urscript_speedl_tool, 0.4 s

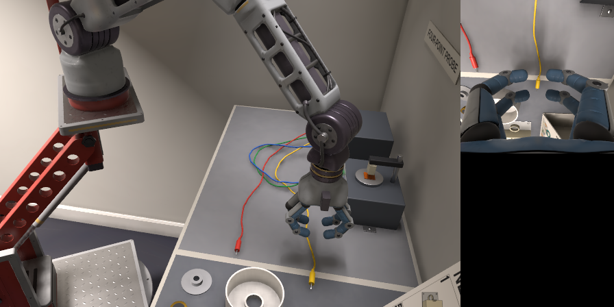R 183 585 573, 1 100 0, 99 -1 -12, 26, tips 19 -21 131, 18 21 131, -18 21 131, -18 -21 131. Base. Camera 675, 0 56 83, 100 -1 0

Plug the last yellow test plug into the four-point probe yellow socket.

speedl(in_tool([-0.075, 0.011, 0.099, 0.02, -0.01, 0.28]), a=5)
rq_move(203)
set_thumb([0.000, 0.000, 0.000])
set_index([0.000, 0.000, 0.000])
set_middle([0.000, 0.000, 0.000])
set_ring([0.000, 0.000, 0.000])
set_base([0.000, 0.000, 0.000])
